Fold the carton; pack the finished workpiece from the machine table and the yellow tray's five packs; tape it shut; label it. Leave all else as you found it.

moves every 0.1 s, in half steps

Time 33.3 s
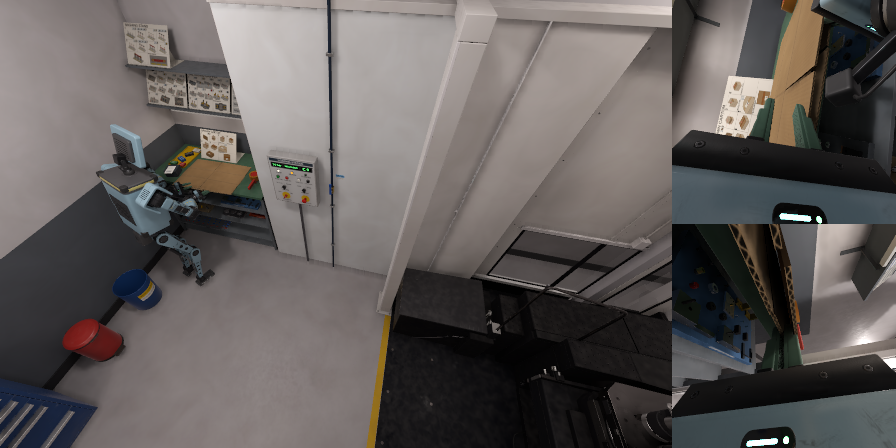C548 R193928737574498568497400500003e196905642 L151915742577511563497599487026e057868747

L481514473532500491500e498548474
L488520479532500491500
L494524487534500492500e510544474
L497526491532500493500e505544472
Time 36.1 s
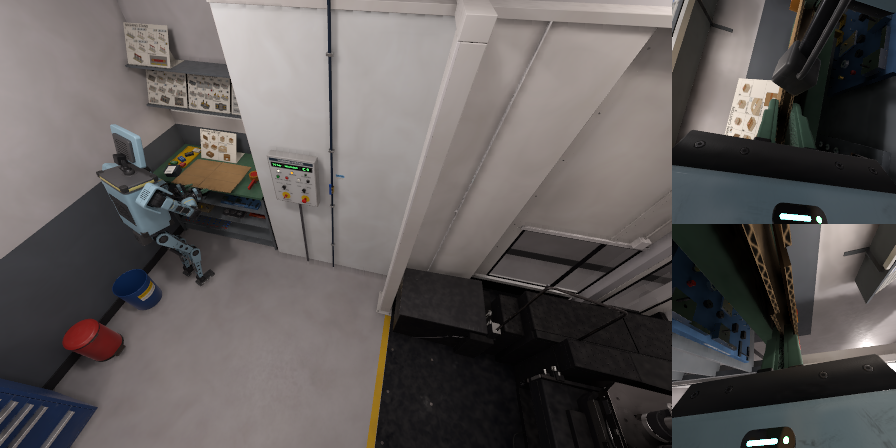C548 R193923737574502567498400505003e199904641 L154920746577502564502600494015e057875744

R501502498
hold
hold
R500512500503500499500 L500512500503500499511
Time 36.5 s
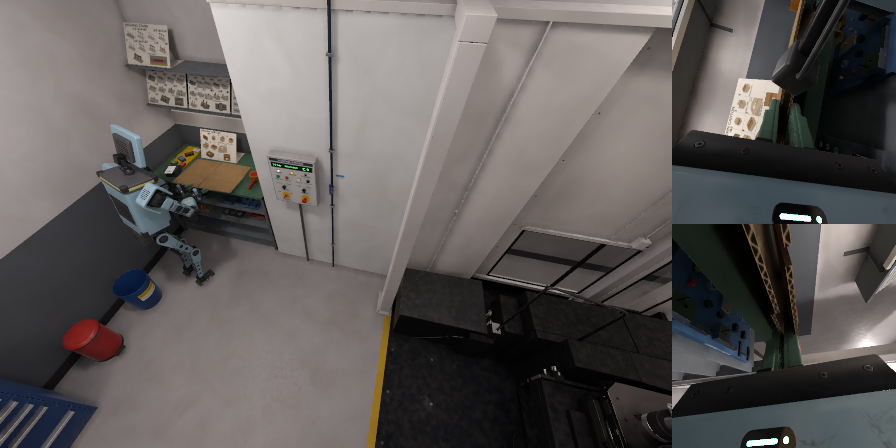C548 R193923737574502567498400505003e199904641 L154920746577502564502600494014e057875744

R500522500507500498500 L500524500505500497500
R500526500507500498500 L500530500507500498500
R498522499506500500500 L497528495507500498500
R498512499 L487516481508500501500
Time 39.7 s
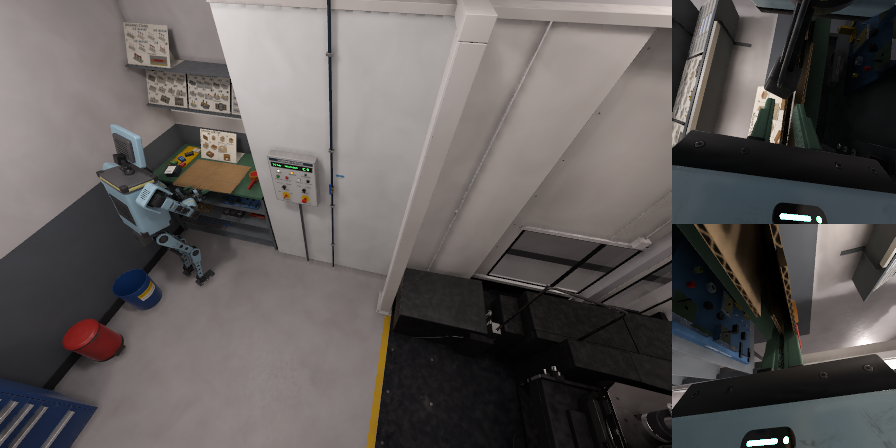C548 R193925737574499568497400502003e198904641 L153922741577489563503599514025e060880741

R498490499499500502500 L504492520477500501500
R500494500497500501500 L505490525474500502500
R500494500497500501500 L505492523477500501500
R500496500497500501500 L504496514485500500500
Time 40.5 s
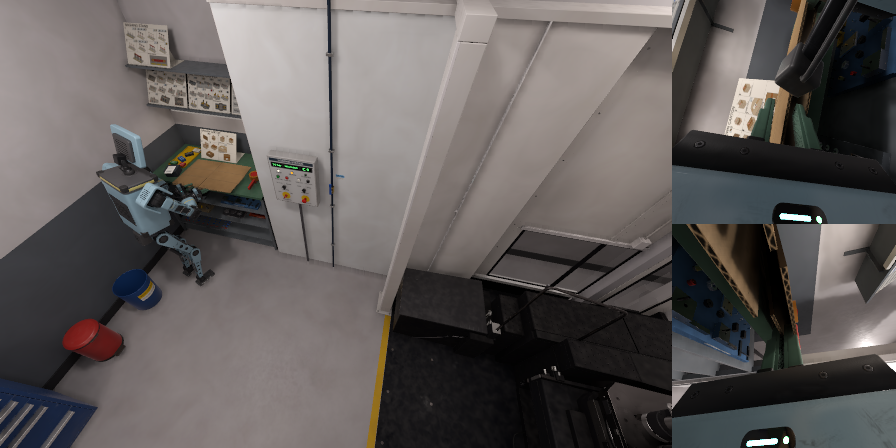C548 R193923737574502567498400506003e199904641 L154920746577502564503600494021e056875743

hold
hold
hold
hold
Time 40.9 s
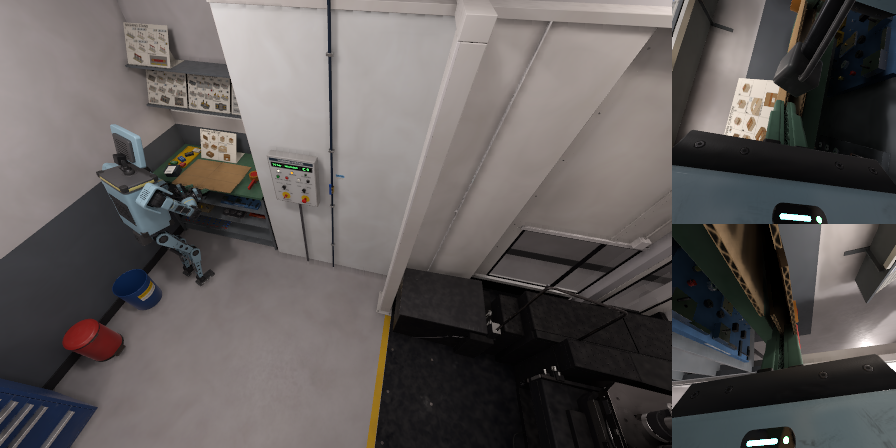C548 R193923737574502567498400505003e199904641 L154920746577502564502600494003e056875743

R504488499496498486500 L499464502496498486500
R509476499490498472500 L499428504492498472500e487484506
R511470497488498465500 L498412508490498465500e487480508
R513468498488498465500 L499410510491498463500e487482508
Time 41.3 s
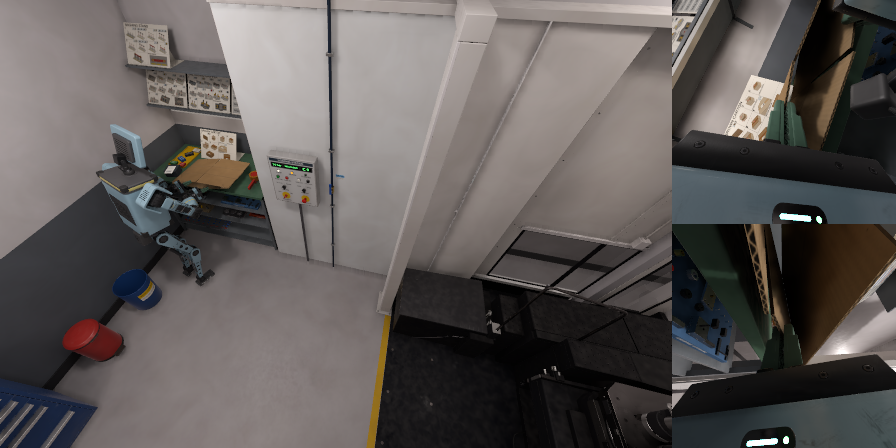C548 R194918736572492569478403512003e202903642 L154906747575493565521597486003e054872745

R516462497485498468500 L498408512490496465500e487482508
R518454497483496469500 L498404514488496467500e489478509
R520448498482496471500 L498402518486494470500e489476509
R521446499482496471500 L500402521486494472500e491476510
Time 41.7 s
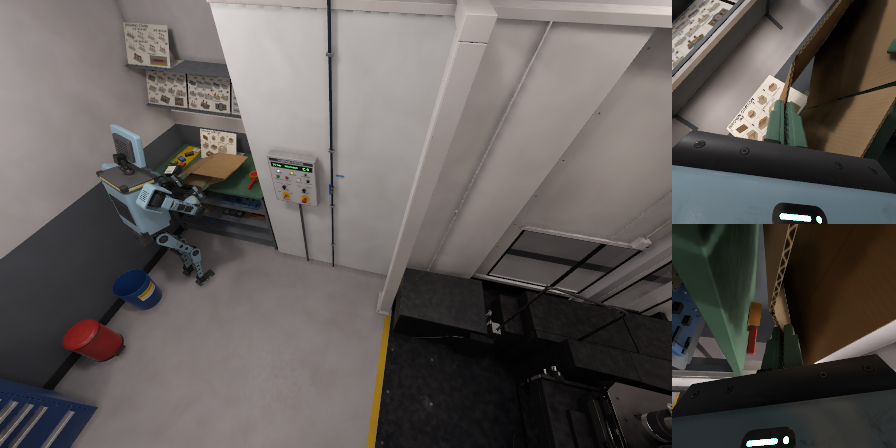C548 R198908736567486573457412522003e210899641 L154885750571484569542587476003e051868746

R521442499481496473500 L499402523486494472500e494474511
R521438499483496476500 L500404525483494474500e499472510
R523436499482496477500 L500402527483494474500e503472511
R526434498482496477500 L499402529485492474500e505472512
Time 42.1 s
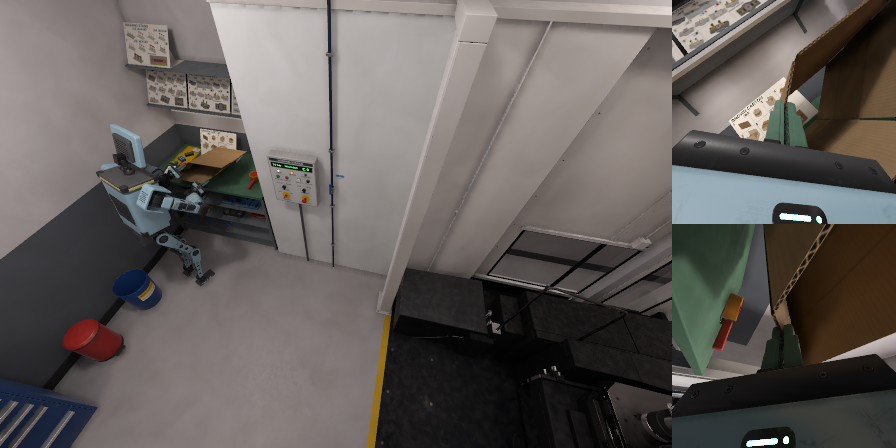C548 R202896736562485577443424531003e222892640 L154867755565483574557575468003e051861749

R528434498482494477500 L501406530485492476500e511472512
R529428501480494477500 L502404532483490476500e515468513
R529432501480494477500 L502410534483490476500e519470512
R532430500480492477500 L500410538483490476500e519470512
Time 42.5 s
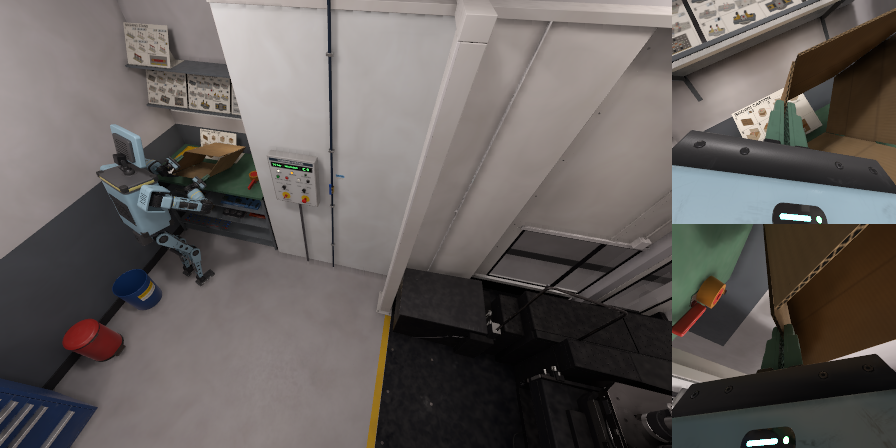C548 R209880736553489584428443538003e234882638 L154845763556485581572557461003e053854752

R534430500480492477500 L502414540480488477500e524470512
R535428501480490477500 L502416540480486477500e529470509
R537430502478490478500 L501422542480486477500e531472508
R539432502478488478500 L502428545478486476500e533474509
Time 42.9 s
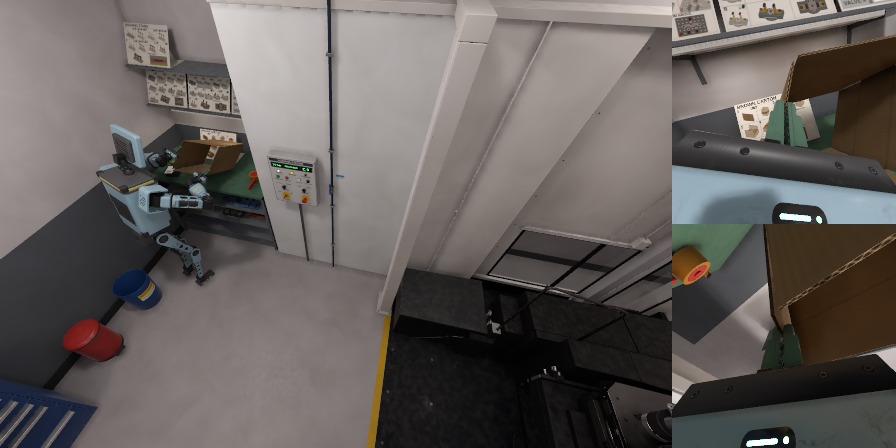C548 R216865737544497590416463539003e245868633 L155828772546492588584537459003e059848754

R539434502478486478500 L500434546478484478500e537474508
R539434502477486480500 L500438546480482479500e540474507
R539436502477486480500 L500444546479480481500e543474503
R539438504476486482500 L500450546476480482500e544474501
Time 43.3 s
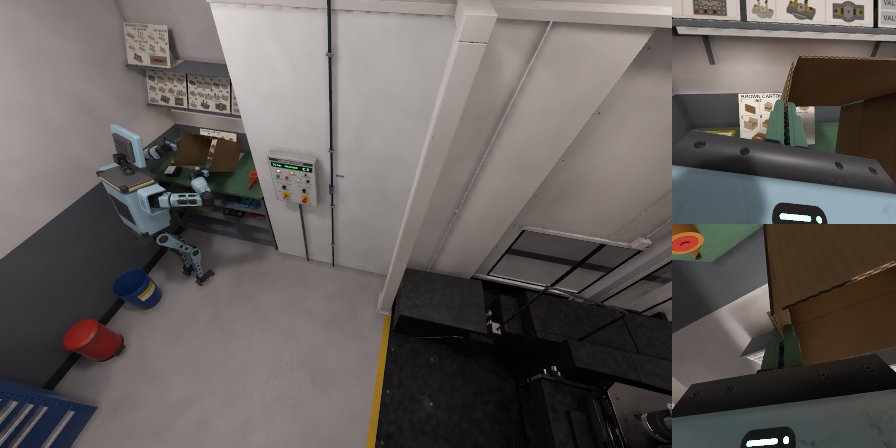C548 R224852738532508594407483533003e254850626 L155815782534504594592517466003e068842755

R539436504476484484500 L500456546476480484500e542474501
R538438506473484485500 L499462548475480486500
R532438510472488489500 L499466550476482490500
R525438514473490493500 L497470549473484493500
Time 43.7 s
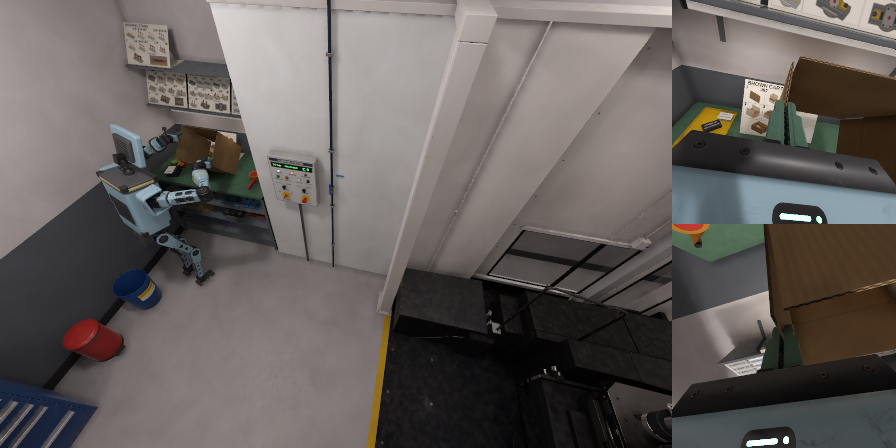C548 R231840739523524594403496524003e257832621 L156808791524520595597503475003e077836755

R518440516472492497500 L498480552472488497500
R515440519468496500500 L502486553470492501500
R509444524467500504500 L504494552469494505500
R507452525467502506500 L505502550468496507500
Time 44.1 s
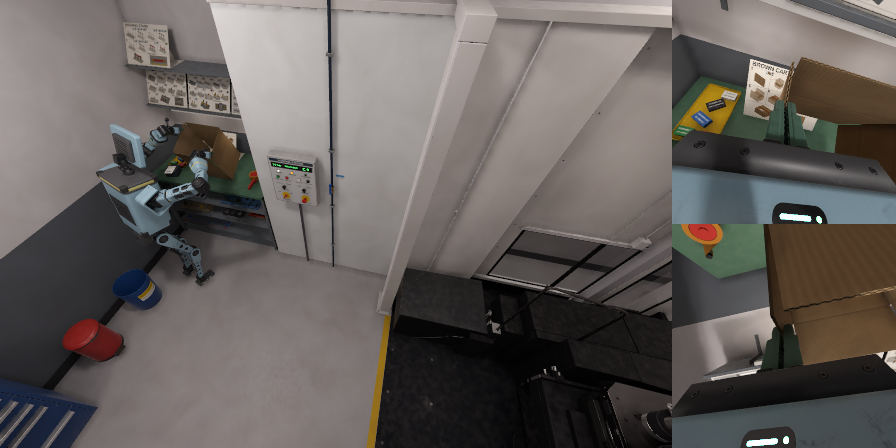C548 R234828743517547587402501519003e254816626 L156805802519543588598498480003e085829754

R508458526467502506500 L507514549468498509500
R509466524468502507500 L508522547470498509500
R507476523468502507500 L505532542470498509500
R507484525468502507500 L505540537470498509500
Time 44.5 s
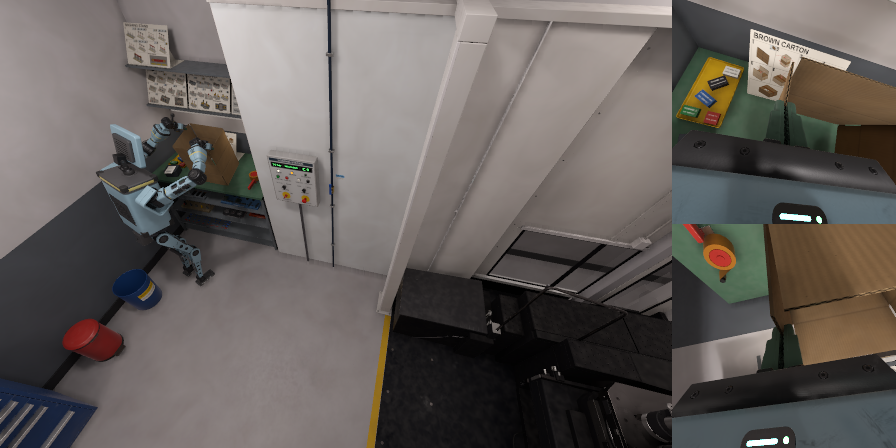C548 R235821749512572568402499518003e247806639 L158811813514569571598499481003e093822751

R507490525471502505500 L502546532470498507500
R505498523473502504500 L502550528472498508500
R504506514485502501500 L501538517484498505500
R503510503 L500522506
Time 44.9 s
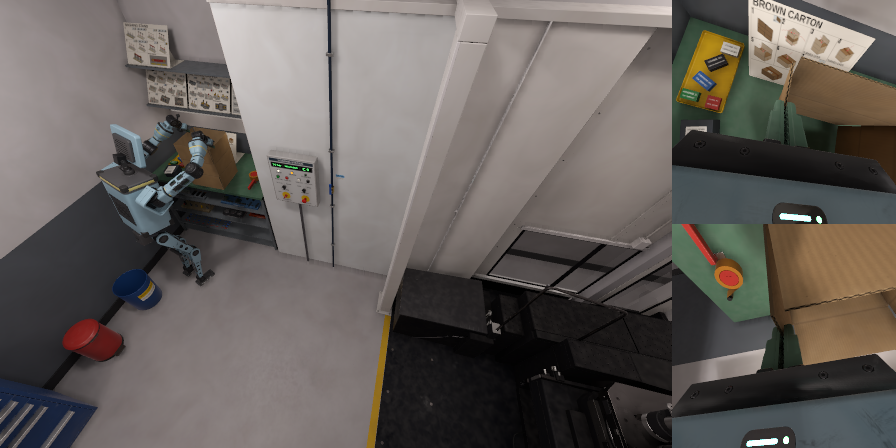C548 R236821753509583555402499518003e238802651 L159820818512580559598499482003e100818748

R503514497 L498514499
R503514497 L497514497
L498510499
hold
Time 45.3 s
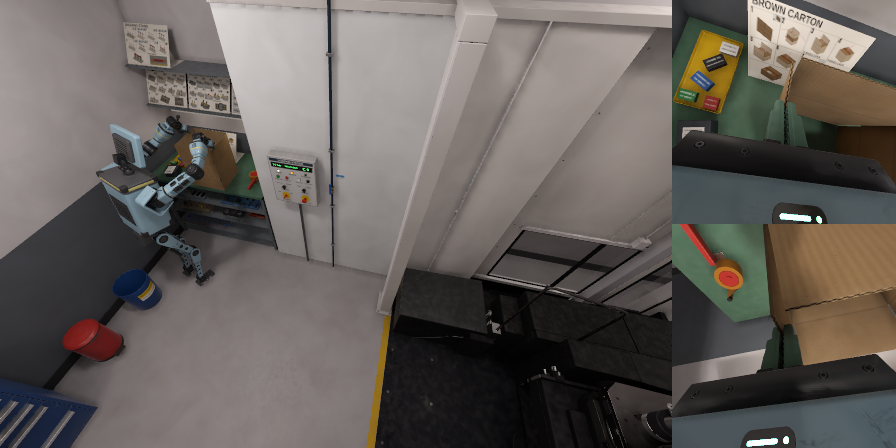C548 R236824753509582556402499518003e239804650 L159822817512579560598499482003e098821749

R500500500
hold
hold
R500498500498500499500 L496504501
R498498499 B501499500
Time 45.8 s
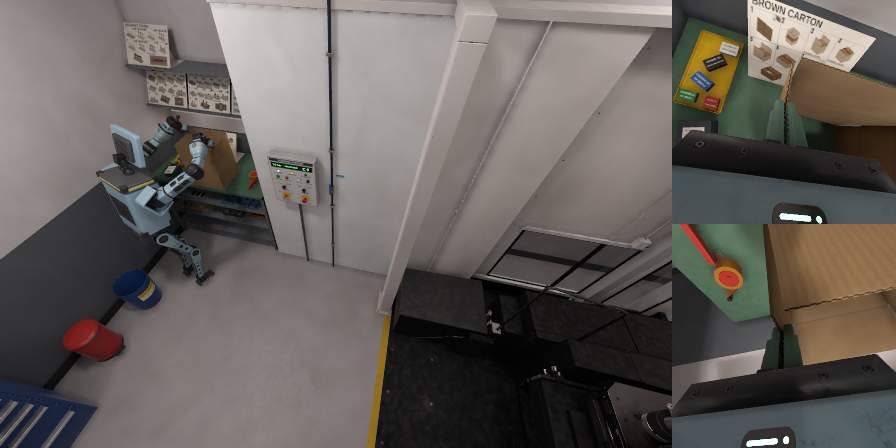C548 R236824753509582556402499518003e239804650 L159822817512579560598499482003e098821749

R497500497 L494504500 B502499501
R497500495 L494504498499500504500 B503498502
R496500494 L494504498 B503497502
R494500494498502499500 L492504498 B504496502
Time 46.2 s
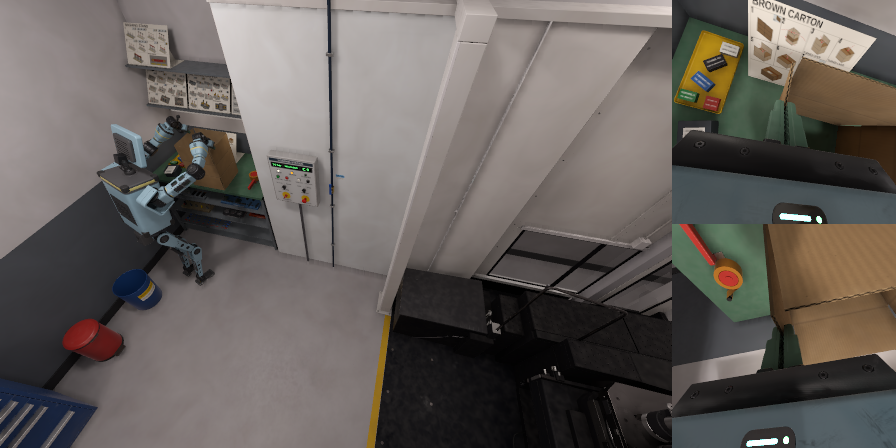C548 R236824753509582556402499518003e241804651 L159822818512579560598499482003e098822750

R492500493 L490504497 B504496502
R490500491 L490504497 B505495502
R490500491 L490504497497500501500e488500505 B506494503
R490500491498502499500e499490496 L489504494e486500506 B506494504
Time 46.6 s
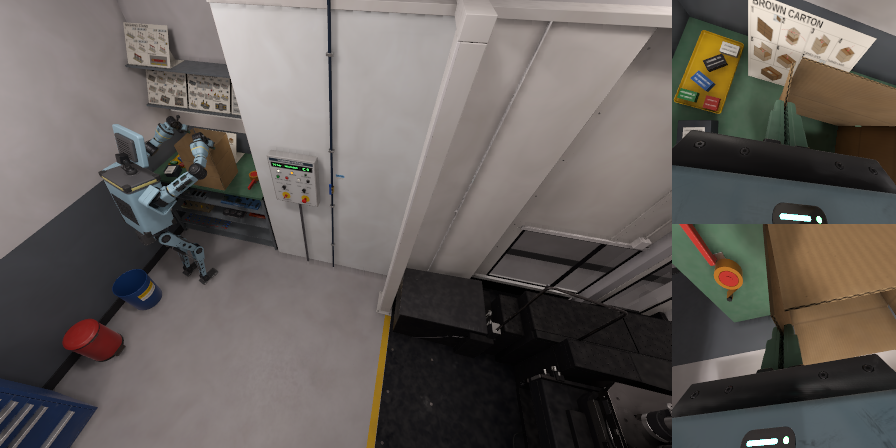C548 R236824753509582556402499518003e245804651 L159822817512579560598499482003e098823752

R489500490 L489504494499500504500 B507494504
R485498487498502499500 L487504494499500504500 B507493503
R485500489 L487504494 B508492504
R485500487498502499500 L488504492499502502500 B508492505
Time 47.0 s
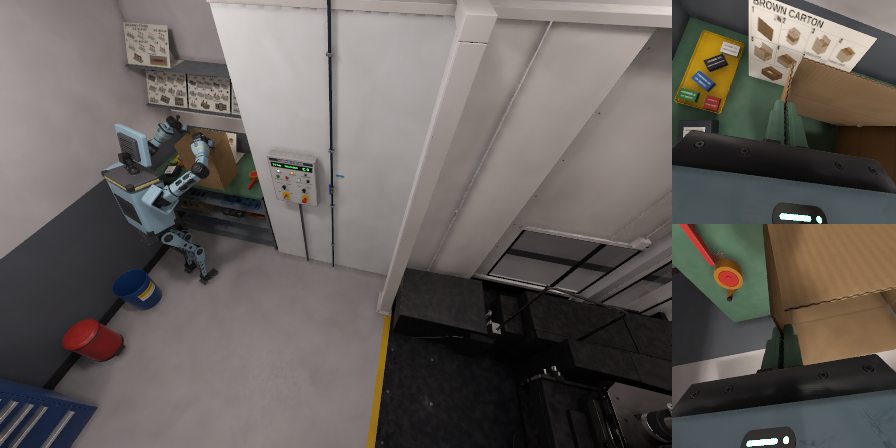C548 R236824753509582556402499518003e249803652 L159822817512579560598499482003e098824753

R483500486498502499500 L485504493 B509491505
R482500486498502499500 L483504493 B510491505
R482500484498502499500 L485504493499500504500 B510491505
R482500484498502499500 L485504493499502504500 B510490505
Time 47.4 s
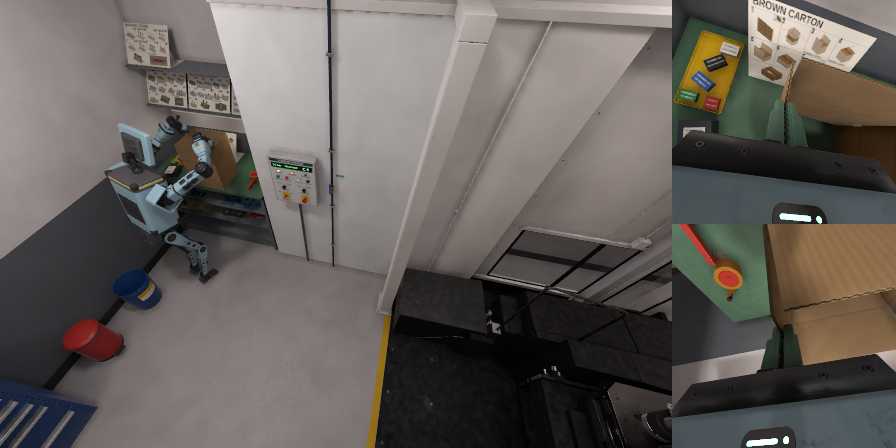C548 R236824753510582556402499518003e255802653 L159822817512579560598499482003e098826756

R480500485498502499500 L482504492 B511490505
R480500483498502499500 L482504490 B511489506
R480500483498502499500 L484504491497502501500 B511489506
R479500481498504499500 L482504490 B512489506
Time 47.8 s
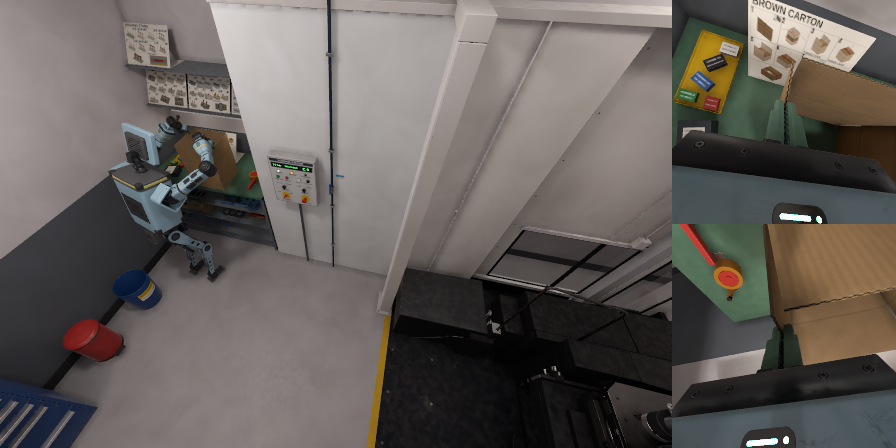C548 R236824753510582556402499518003e262801656 L159822817512579560598499482003e099828758

R479500481 L480504489499502504500 B512489506
R478500483e498486493 L482504490 B512488507
R476500482498502499500 L482504490 B512488507
R477500480498504499500 L481504488497502501500 B512488507
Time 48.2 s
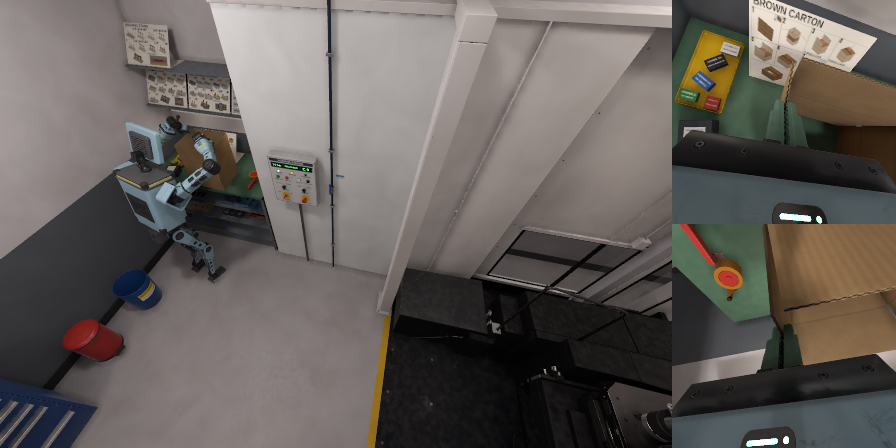C548 R236824753510582556402499518003e269799659 L159822817511579560598499482003e100830760

R476500482 L480504489497502501500 B512488506
R476500482 L480504489 B513488506
R476502482498502499500 L482504490499502504500 B513488506
R476500482497504501500 L482504490 B513488507
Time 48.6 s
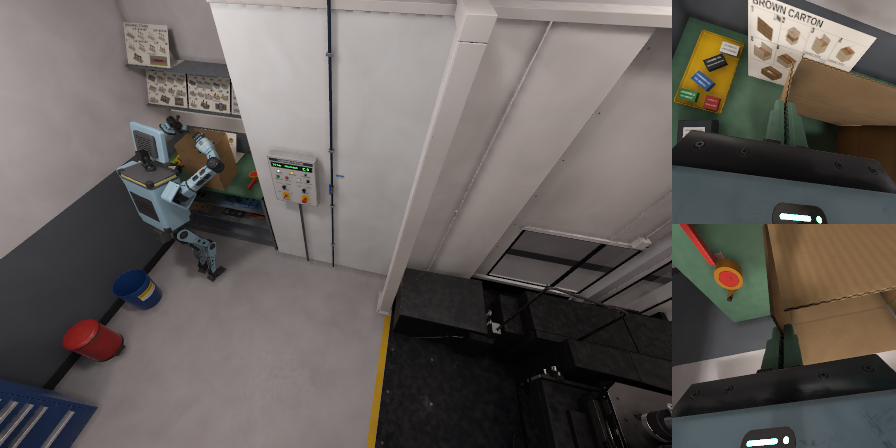C548 R236824753510582556402499518003e275798663 L159822817512579560598499482003e101832761

R476500482 L480504489 B512488507
R475500479498502499500 L480504489499502502500 B512488507
R477502480498502499500 L480502489 B512489506
R476500482498502499500 L480502489 B512489506
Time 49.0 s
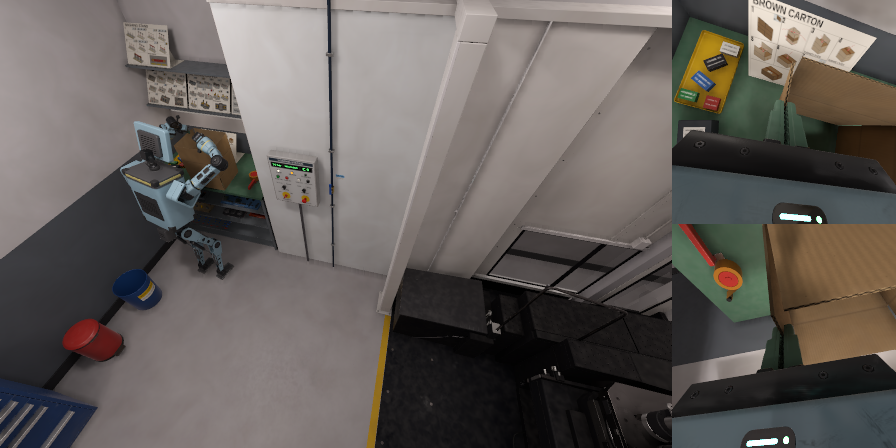C548 R235824753510582556402499518003e281797668 L159822817512579560598499482003e101833763

R478500483498502499500 L482502492497500503500 B512489506
R478502483498502499500 L482502490497502501500 B512489506
R478502483498502499500 L482502490 B511489506
R478500483498502499500e489486503 L482502490499500504500 B511489506
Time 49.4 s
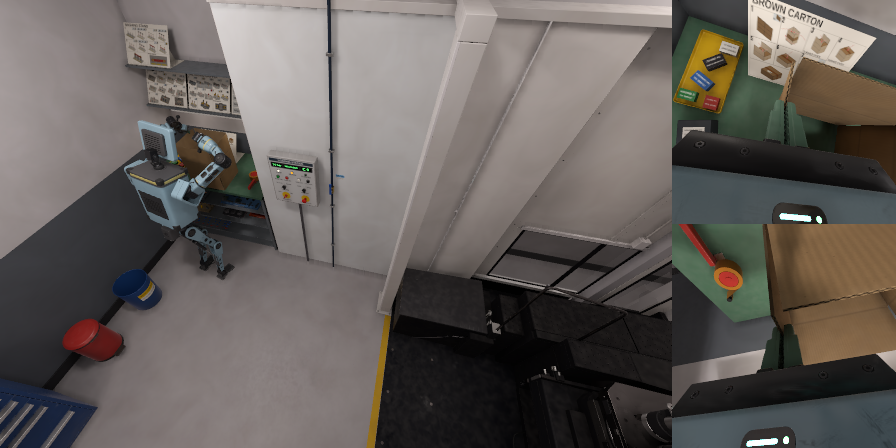C548 R235824753510582556402499518003e286795673 L159822817512579560598499482003e102835764

R480500483497502501500e490484499 L482502490499500504500 B511490506
R482500486 L484502491 B510490506
R482502486498502499500 L483502493499502502500 B510490505
R482502484498502499500 L483502493 B509491505
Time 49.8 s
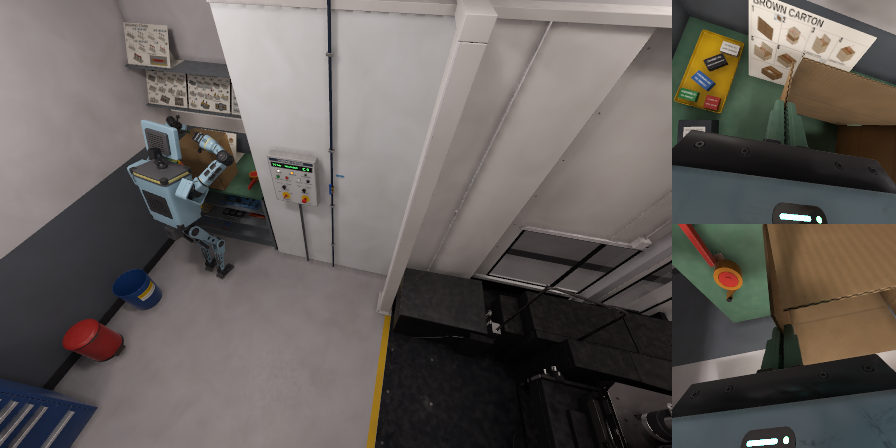C548 R235824753510582556402499518003e290793677 L159822817512579560598499482003e103836764

R483500486 L485502493 B509492505
R483500488498502499500 L487502494 B508492504
R483500488 L487502494499500502500e486496498 B508492504
R487500489 L487502494e484496497 B507493504
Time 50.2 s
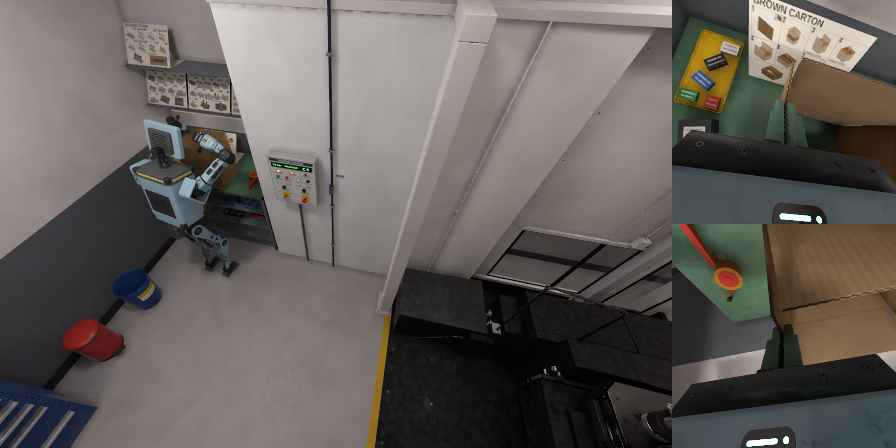C548 R235824753510582556402499518003e293791681 L159822817512579560598499482003e104836765

R489500490 L489502494499500502500e488498498 B507494504
R489502490497502501500 L489502496e490498499 B506494503
R488502492 L490502497e492498498 B505495503
R490500493 L492502498499500504500e494498498 B505495502
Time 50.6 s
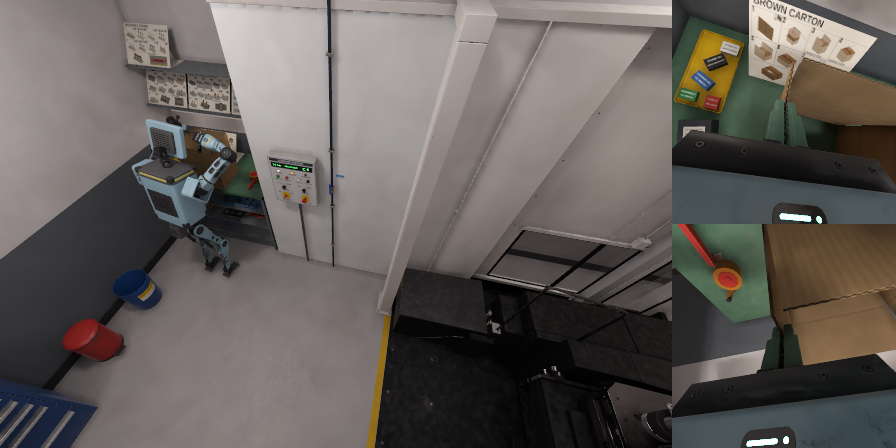C548 R235824753509582556402499518003e296791684 L158822817512579560598499482003e103836765

R492500493 L492502498e494498498 B504496502
R494502494498500499500 L494502498 B504497502
R496500494 L494502498 B503497502
R494498498 L492502499
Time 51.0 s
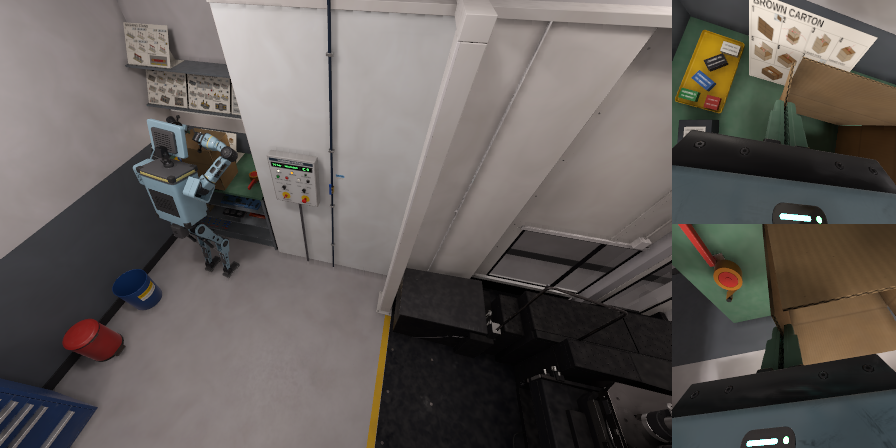C548 R236824753510582556402499518003e297790686 L159822817511579560598499482003e103836765

R496500499 B501499500
hold
hold
R500500500
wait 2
R499500502500500500519 L500498500500500500500
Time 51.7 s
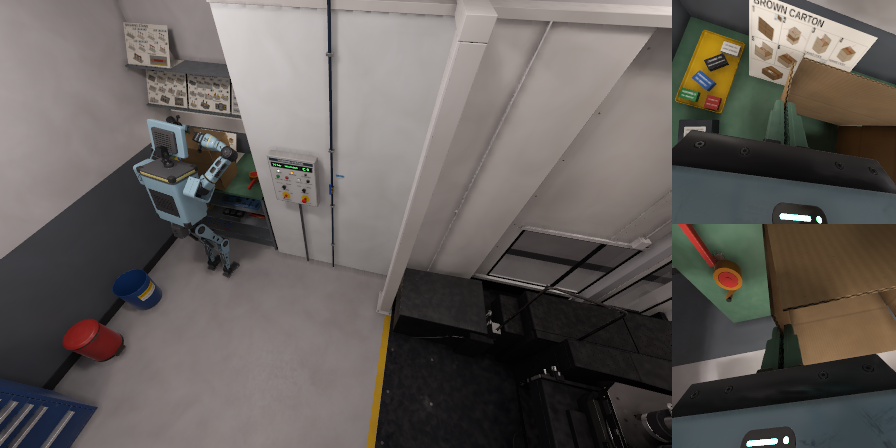C548 R235824753510582556402499518003e297790686 L159822817511579560598500482003e103836765

hold
hold
hold
hold
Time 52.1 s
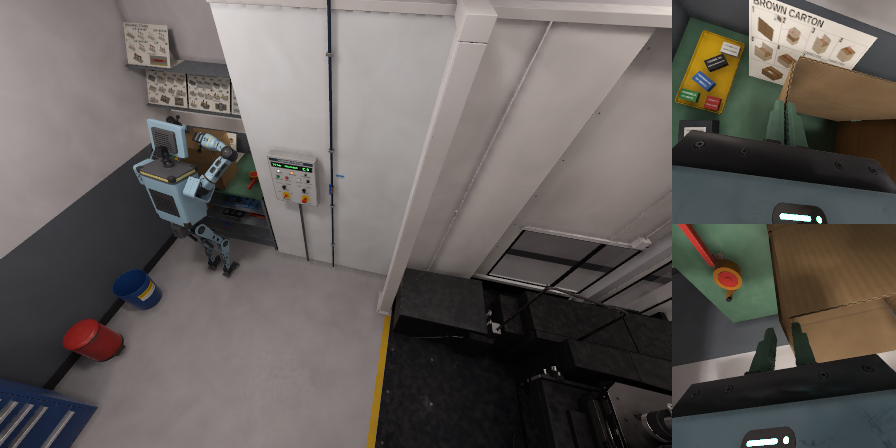C548 R235823753510582556402499518022e297790686 L158822817512579560598500482003e103836765

L500500500
R500490500
R500470500
R499456497
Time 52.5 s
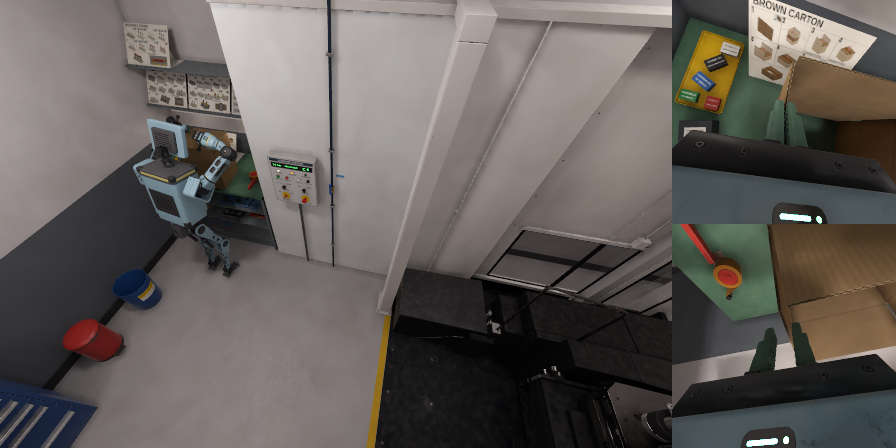C548 R235820753509582556402499518022e296789686 L158822817512579560598499481003e103836765

R499454497
R513464519498500506478
R533482555493498517500
R548500580488496525500e513536519
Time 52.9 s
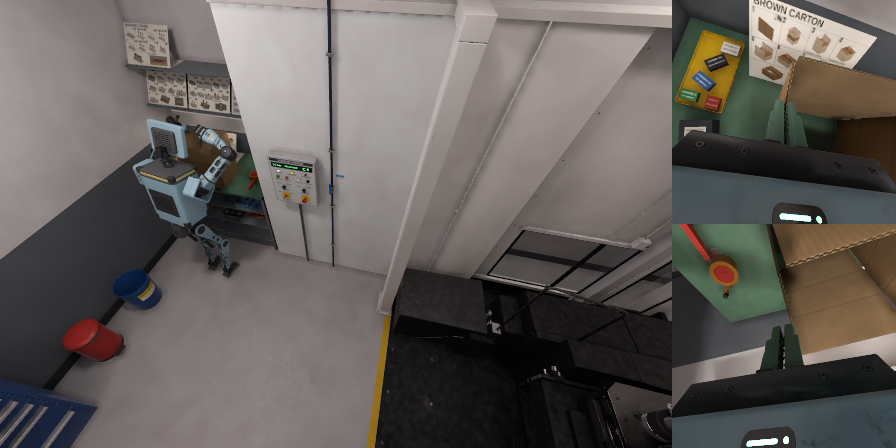C548 R238813758505584554402494517004e296789686 L158822817512579560598499482003e103836765

R550508587489496528500e507538525
R543514587489498528500e498540531
R534522584490498526500e488538538
R523536579492498525500
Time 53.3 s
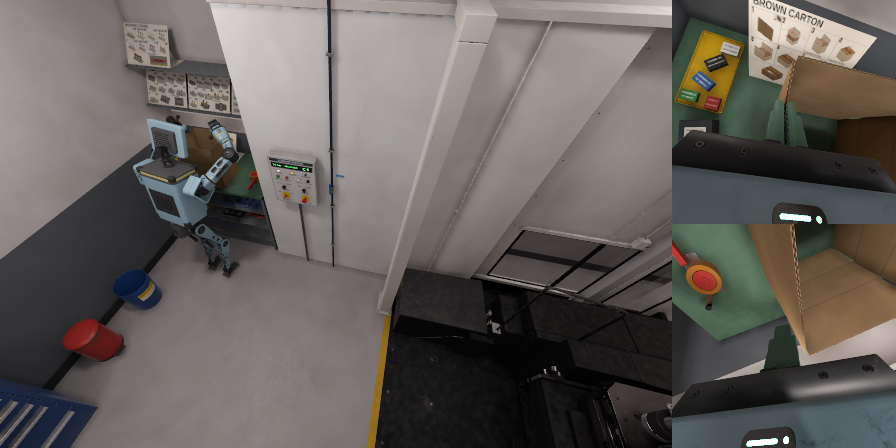C548 R248817779483588545405474517000e296797693 L158822817512579560598500482003e103836765

R512548573494498525500
R501552563495498522500
R485554548496500518500
R468548534500500513500
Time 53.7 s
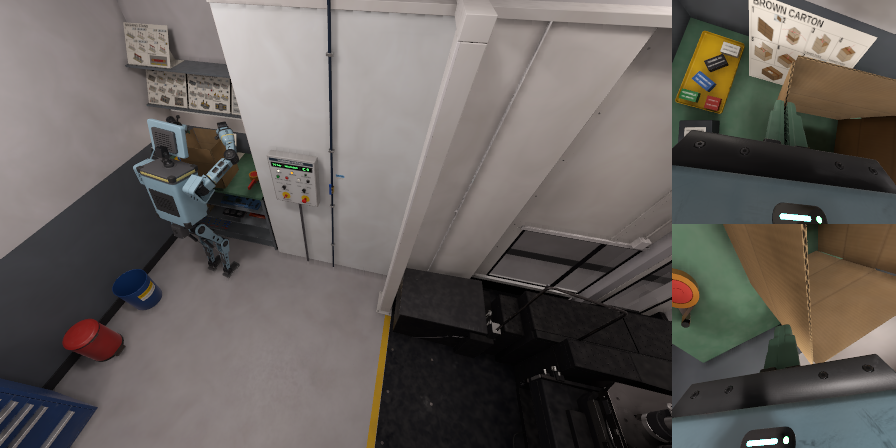C548 R247828791469586541410460517000e292807701 L159822817512579560598500482003e103836765

R457540524501500509500
R448534517500500506500e479512519
R447532514e478506516
R446536510500500500500
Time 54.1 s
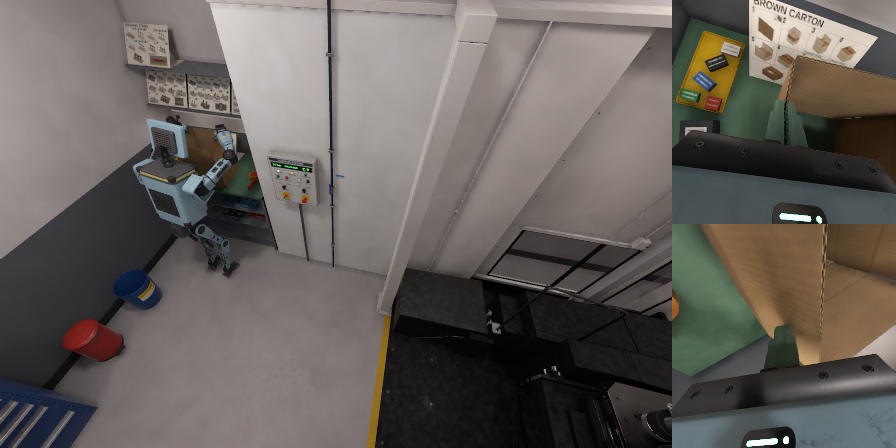C548 R236835795466584542412456517000e288810705 L158822817511579560598500481003e103836765

R451550509499500497500
R455554509
R464558507497500495500
R472560503498498493500
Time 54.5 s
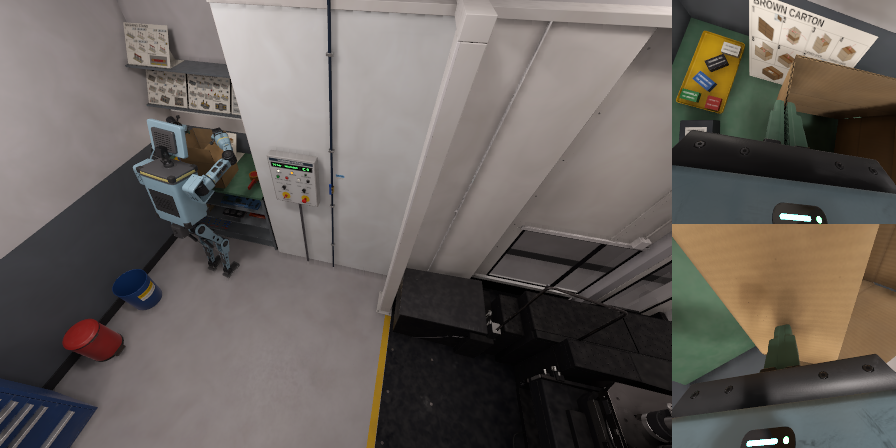C548 R227845796468585541411458517000e284814709 L158822817511579560598500481003e103836765

R481556500498500493500
R491552495496500492500
R497546489496500492500e504506501
R500540481499500491500
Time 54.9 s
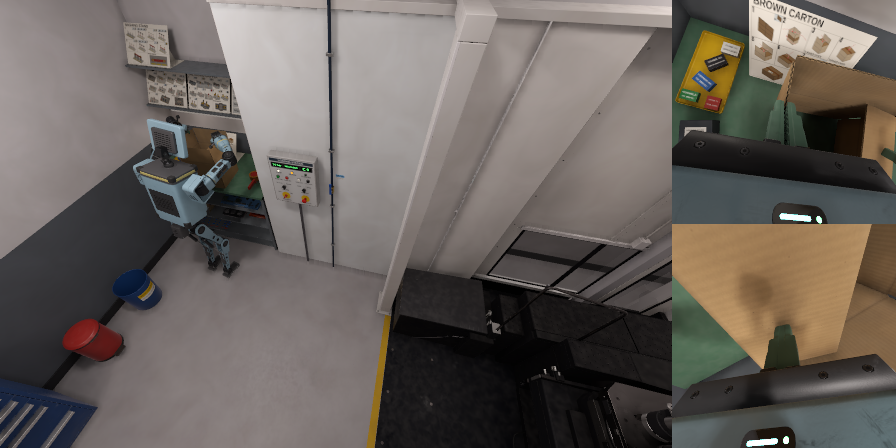C548 R224853795471587541409462517000e283817710 L158822817512579560598500481003e103836765

R502536473497500491500
R504532468496500492500
R507532465496500492500
R505528470496500492500
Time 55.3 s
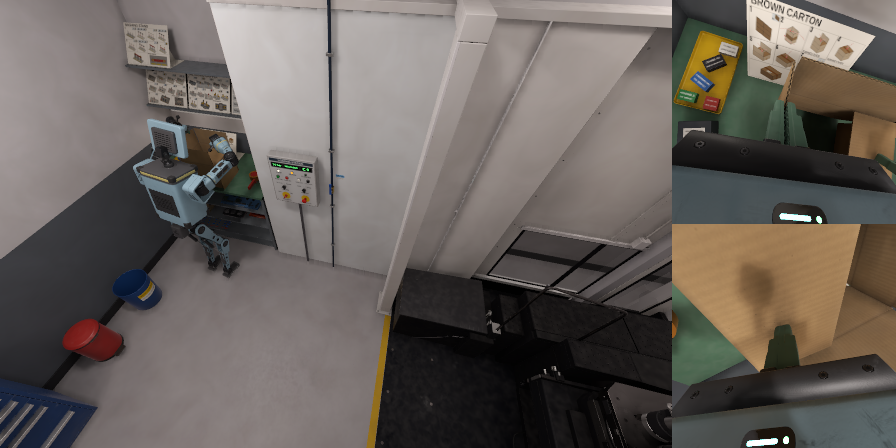C548 R224857789475587542408465517000e287817708 L159822817513579560598499480003e103836765

R502528480
hold
hold
hold
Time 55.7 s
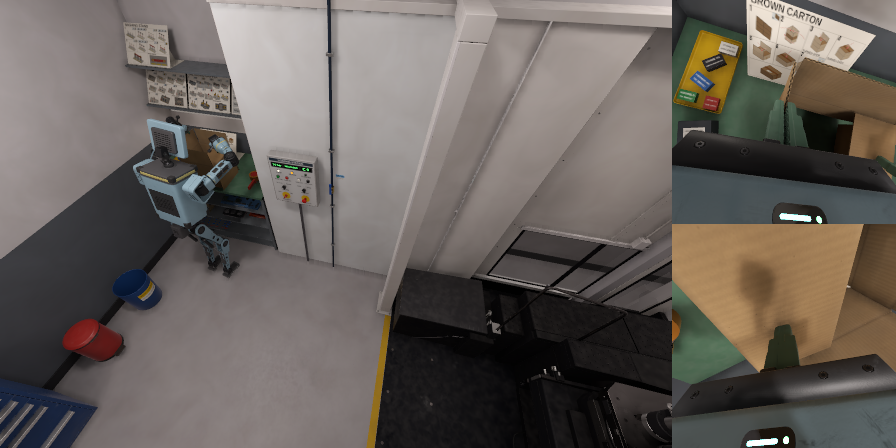C548 R224857788476587542407466517000e288816707 L159823817513579560598499480004e103836765

R502526486
R500526479
hold
hold
